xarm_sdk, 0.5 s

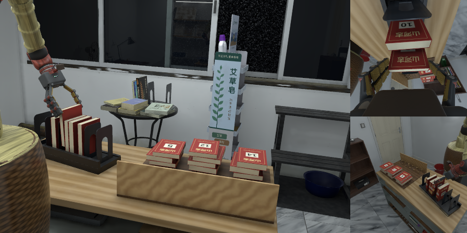R 635 49 218, -14 -57 -81, 95 -30 4, 112. Base. Camera -595 -602 588, 95 15 -27, 17 -98 5
arm.set_servo_cartesian([635.4, 49.3, 217.7, 177.0, 35.5, 70.9])
arm.set_gripper_position(723)
base.move(0.0, 0.0, 0.0)

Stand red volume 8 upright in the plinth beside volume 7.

arm.set_servo_cartesian([634.7, 48.1, 176.4, 176.9, 35.3, 71.0])
arm.set_gripper_position(662)
base.move(0.0, -0.2, 0.0)
